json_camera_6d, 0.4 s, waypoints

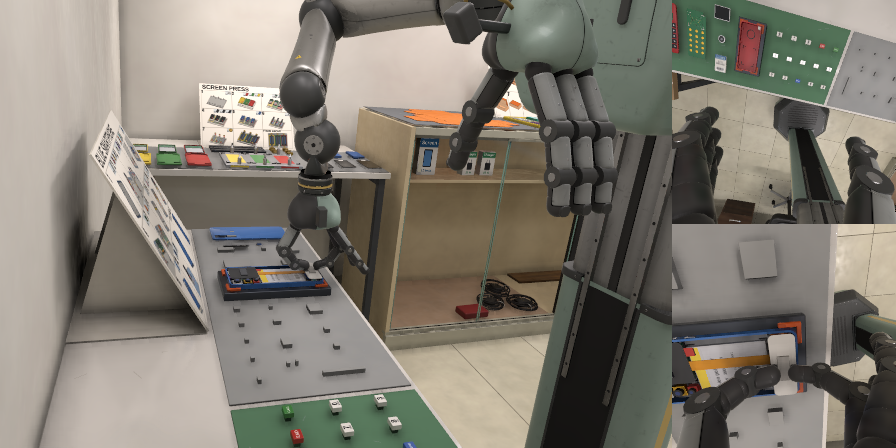R -45 82 1013, -6 95 32, 95 -4 30, 6, tips 0 -12 129, 23 90 139, 0 11 130, -23 95 136. L 154 -45 491, -9 95 30, -44 -31 84, 126, tips 0 76 145, 23 -74 147, 0 -74 147, -23 -74 147. Base. Camera 1282, 9 -95 -30
{"right": {"position": [-0.045, 0.082, 1.013], "rotation": [-0.298, -0.324, 0.898, 0.953, -0.041, 0.302], "gripper": 0.006, "thumb": [0.000, -0.012, 0.129], "index": [0.023, 0.090, 0.139], "middle": [0.000, 0.011, 0.130], "ring": [-0.023, 0.095, 0.136]}, "left": {"position": [0.154, -0.045, 0.491], "rotation": [-0.892, 0.063, -0.448, -0.444, -0.308, 0.842], "gripper": 0.126, "thumb": [0.000, 0.076, 0.145], "index": [0.023, -0.074, 0.147], "middle": [0.000, -0.074, 0.147], "ring": [-0.023, -0.074, 0.147]}, "base": [0.000, 0.000, 0.000]}

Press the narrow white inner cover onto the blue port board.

{"right": {"position": [-0.046, 0.086, 1.013], "rotation": [-0.299, -0.317, 0.900, 0.952, -0.037, 0.303], "gripper": 0.000, "thumb": [0.000, -0.010, 0.127], "index": [0.023, 0.090, 0.138], "middle": [0.000, 0.009, 0.129], "ring": [-0.023, 0.095, 0.136]}, "left": {"position": [0.154, -0.046, 0.491], "rotation": [-0.892, 0.061, -0.448, -0.444, -0.308, 0.841], "gripper": 0.126, "thumb": [0.000, 0.076, 0.145], "index": [0.023, -0.074, 0.147], "middle": [0.000, -0.074, 0.147], "ring": [-0.023, -0.074, 0.147]}, "base": [0.000, 0.000, 0.000]}
